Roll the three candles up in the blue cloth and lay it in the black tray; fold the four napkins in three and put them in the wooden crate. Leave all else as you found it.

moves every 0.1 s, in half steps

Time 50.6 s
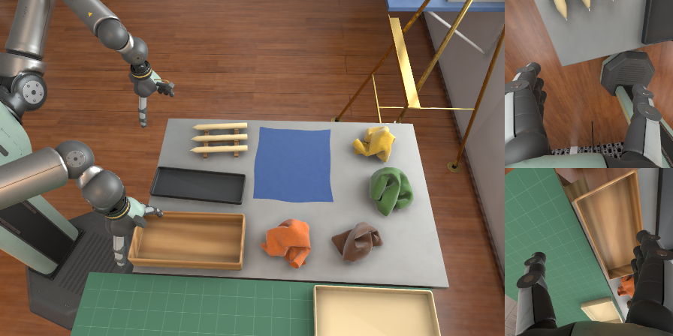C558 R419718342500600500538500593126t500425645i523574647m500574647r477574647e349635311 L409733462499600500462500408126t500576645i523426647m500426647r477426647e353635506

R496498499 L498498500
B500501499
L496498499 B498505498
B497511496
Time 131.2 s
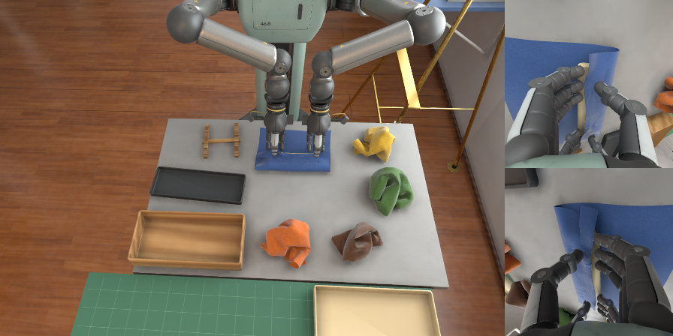C558 R510762437497594466508535594015t500483645i523516647m500516646r477516647e449659471 L544763436498594465493465406015t500517645i523485647m500484647r477485647e611665468

R498500504508500498500t500498500i500501500m500501500r500501500 L498498506508500500500t500501500i500498500m500499500r500499500
R498500506508500500500t500495500i500504500m500505500r500505500 L500500506508500500500t500504500i500496500m500496500r500496500
R500498506508500500500t500499500i500501500m500501500r500501500 L500500506508500500500t500501500i500499500m500499500r500499500
R500498506508500500500t500496500i500504500m500504500r500504500 L500500506508500500500t500505500i500495500m500495500r500495500
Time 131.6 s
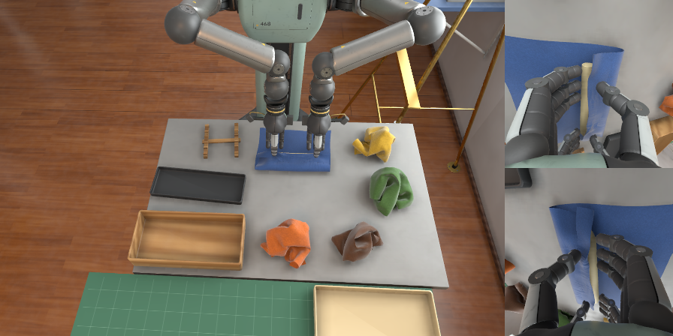C558 R510762438498596471508529595022t500480645i523519647m500519646r477519647e447660471 L544763437498596471493471405021t500520645i523481647m500481647r477482647e611665468

R500500508508500500500t500499500i500501500m500501500r500501500 L498500506508500500500t500501500i500499500m500499500r500499500
R500500508506500500500t500495500i500504500m500504500r500504500 L498498508508500500500t500504500i500496500m500496500r500496500
R498498508508500500500t500499500i500501500m500501500r500501500 L500498508508500500500t500501500i500499500m500499500r500499500
R498498508508500500500t500496500i500504500m500504500r500504500 L500498508508500500500t500505500i500496500m500496500r500496500
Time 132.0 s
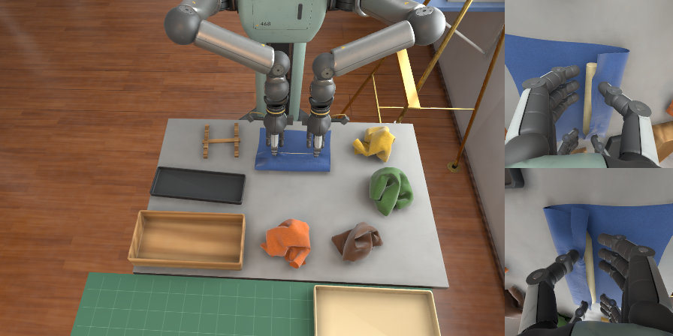C558 R510762439499597476508524597027t500477645i523521647m500522646r477522647e447660471 L544763438499597476492476403027t500523645i523478647m500478647r477479647e611665468

R500500508508500500500t500499500i500501500m500501500r500501500 L500500508508500500500t500501500i500499500m500499500r500499500
R500500508508500500500t500496500i500504500m500504500r500504500 L498500508508500500500t500504500i500496500m500496500r500496500
R500498508508500500500t500493500i500507500m500507500r500507500 L498498508508500500500t500507500i500493500m500493500r500493500
Rt500490500i500510500m500510500r500510500 Lt500510500i500490500m500490500r500490500
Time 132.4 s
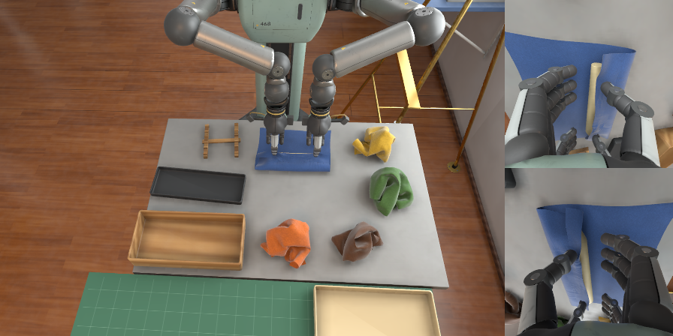C558 R510763441499598483508517598038t500472645i523527647m500527647r477527647e447661470 L544763440499599483492483402038t500528645i523473647m500473647r477473647e611665468

Rt500488500i500511500m500511500r500511500 Lt500511500i500489500m500489500r500489500
Rt500490500i500509500m500509500r500509500 Lt500510500i500491500m500491500r500491500
Rm500506500
L500500502
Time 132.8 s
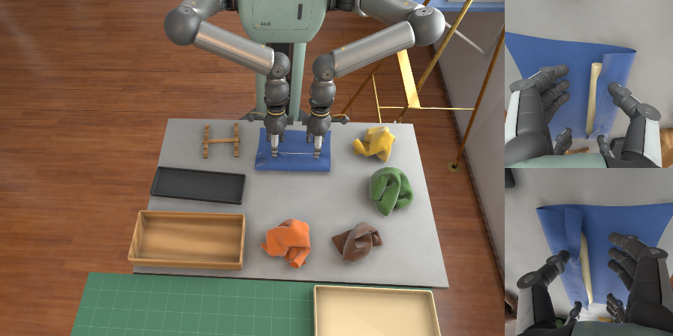C558 R510763441499598483508517598058t500462645i523537647m500537647r477537647e447661470 L544763440499599483492483402057t500538645i523463647m500463647r477463647e611665468

hold
Ri500501500 L500500502
R500500502
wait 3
R498498502502500500500 L500500500502500500500
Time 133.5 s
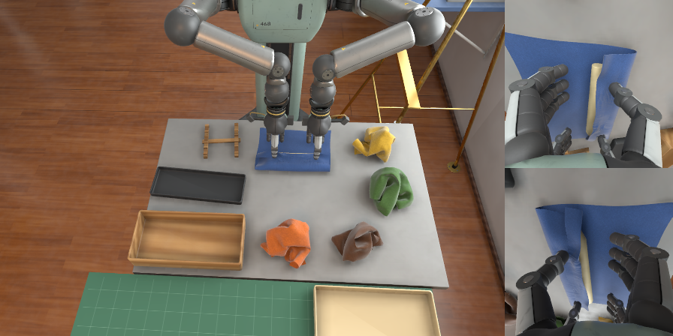C558 R510763441499598483508517598059t500461645i523538647m500538647r477537647e447661470 L544763440499599483492483402059t500539645i523463647m500463647r477463647e611665468

R498498500506500500500 L500500500504500500500
R500500500508500500500 L498498500508500500500
R500500500510500499500 L498498500510500499500
R500500500512498499500 L498500500512500499500
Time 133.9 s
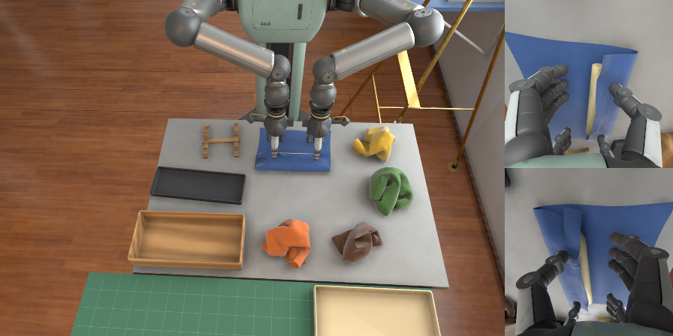C558 R510763440499599488508512599059t500461645i523538647m500538647r477537647e447662470 L544764440499599488492488401059t500539645i523463647m500463647r477463647e610666467

R500498498512498499500 L498500498512500499500e486496495
R500498498510500499500 L498498498510500499500
R500498500510500499500 L500498500510500499500e484490497
R498500500510500499500 L500500500508500500500e486488499
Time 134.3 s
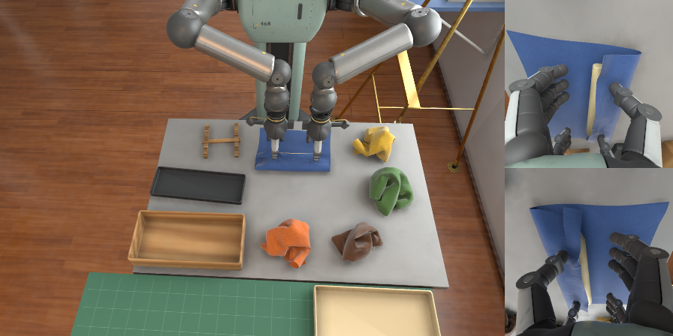C558 R510763440499600497507503600059t500461645i523538647m500538647r477537647e448662469 L544764439500600497492497400059t500539645i523463647m500463647r477463647e608664466

L500498500506500500500e486488499
R498500502502500500500
hold
R500498502
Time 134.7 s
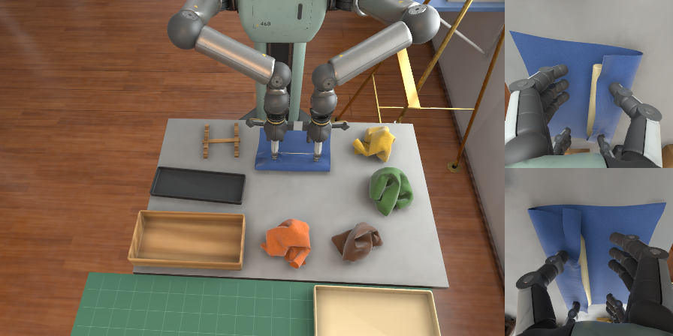C558 R510763440500600500507500600059t500461645i523538647m500538647r477537647e449663469 L544764439500600500492500400059t500539645i523463647m500463647r477463647e606663467

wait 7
R498500502
hold
L498500500
R500500502
L500500502
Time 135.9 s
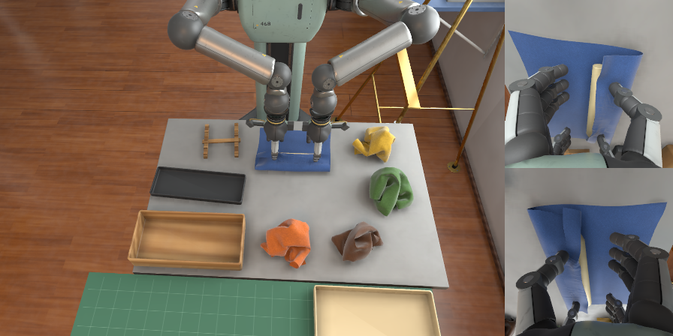C558 R510764440500600500507500600059t500461645i523538647m500538647r477537647e449663469 L544764439500600500492500400059t500539645i523463647m500463647r477463647e606663466

R500502502 L500500502
hold
L498502502
R498500502
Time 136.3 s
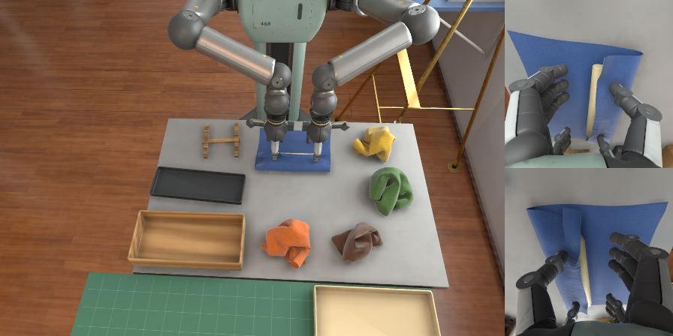C558 R510764440500600500507500600060t500461645i523538647m500538647r477537647e449663469 L544764439500600499492499400059t500540645i523463647m500463647r477463647e606663466

hold
hold
Rt500500499 L500500504
R500500506 L500500506t500500499
R500500508 L500500508
